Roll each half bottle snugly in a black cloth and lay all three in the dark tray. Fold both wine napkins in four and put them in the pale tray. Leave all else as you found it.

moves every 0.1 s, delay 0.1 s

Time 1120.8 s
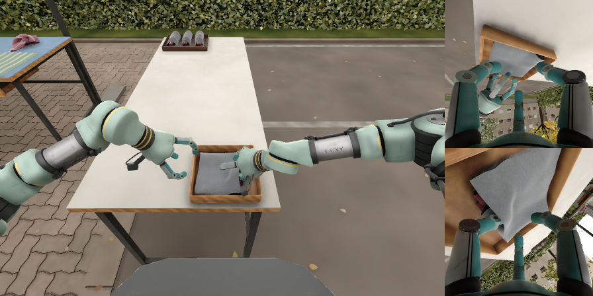C545 R510635365452573549449432552048t500468647i528516646m472516646e598560315 L472617357546584530423521561067t500542647i536480647m464479647e390585299 E500545

hold
hold
hold
R500496500501499501500
R500494501
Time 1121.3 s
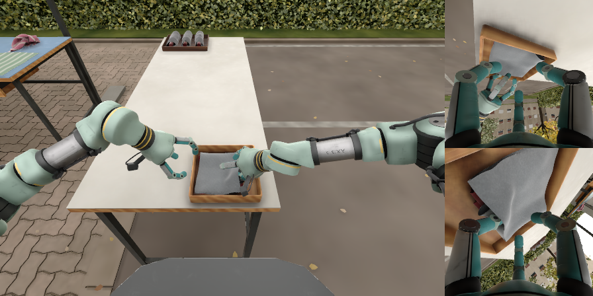C545 R510634365451572549449431551048t500468647i528516646m472516647e599560315 L472617357546584530423521561067t500542647i536480647m464479647e390585299 E500545

R500492503501498501500
R500491504502497502500
R501492506502497502500
R501494507502497502500
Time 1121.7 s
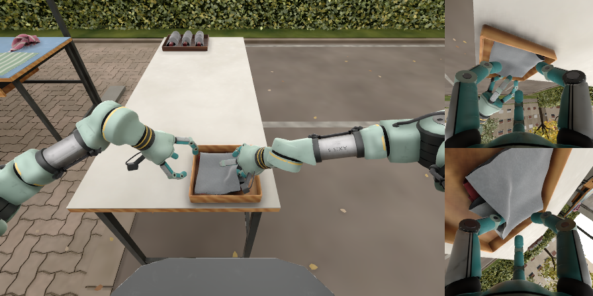C545 R510632367448570549449429548048t500468647i528516646m472516647e600559315 L472617357546583530423521561067t500542647i536480647m464479647e390585299 E500545

R501495508502497502500
R501496508502497502500
R501496509502497502500
R501497509502497502500
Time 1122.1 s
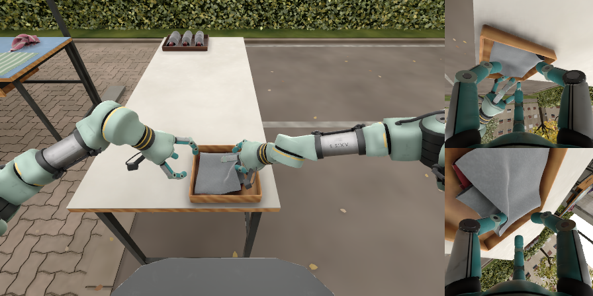C545 R510631370445568549449426545048t500468647i528516646m472516646e600558315 L472617357546584530423521561067t500542647i536480647m464479647e390585299 E500545

R500497509502497502500
R500498508502497502500e496503502
R500498508502497502500e496503502
R501498508e496502502
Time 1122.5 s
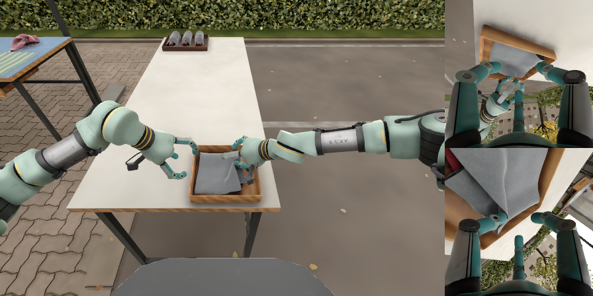C545 R510630374441565548449424541048t500468647i528516646m472516646e599559315 L472617357546584530423521561067t500542647i536480647m464479647e390585299 E500545

R501498508501499501500e493497504
R500498507501499501500e493496504
R500499505e493496504
R500499503e493497504
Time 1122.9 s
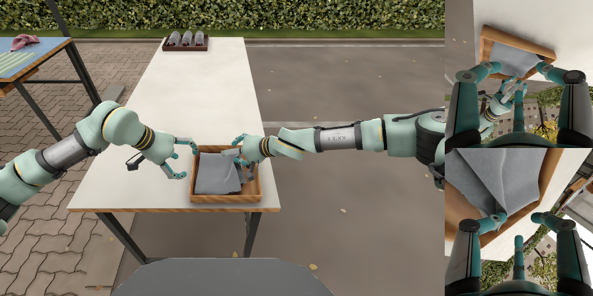C545 R510630377440564548450423540048t500468647i528516646m472516647e598558315 L472617357546584530423521561067t500542647i536480647m464479647e390585299 E500545

Re495497503
hold
hold
hold
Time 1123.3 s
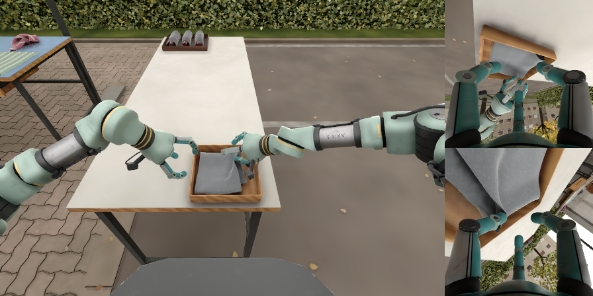C545 R510629378440564548450423540048t500468647i528516646m472516647e598557316 L472617357546583530423521561067t500542647i536480647m464479647e390585299 E500545

hold
R503499498
R505500497499500499500
R506500495
R506500494
R507501494
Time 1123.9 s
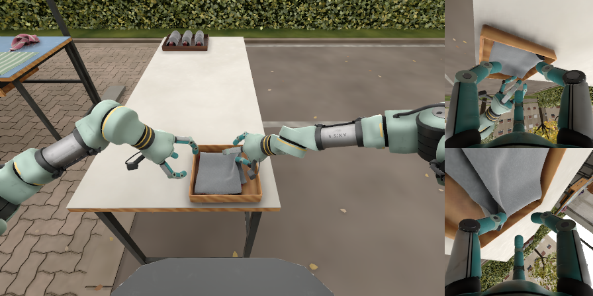C545 R512630377440565547449424540048t500468647i528516646m472516647e599556315 L472617357546584530423521561067t500542647i536480647m464479647e390585299 E500545

R507502495
R506502495
R504502495
hold
